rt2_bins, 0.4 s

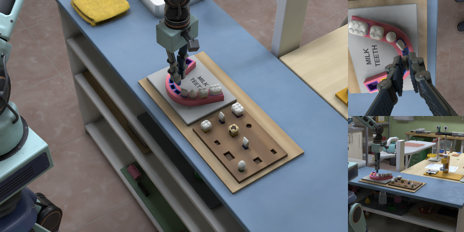R 542 -49 125, 0 0 -100, -100 1 0, 11. Base. Camera -233 -851 1239, 45 48 -76, 71 -70 -2

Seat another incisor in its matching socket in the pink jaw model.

0 129 131 127 128 128 130 255 128 128 128
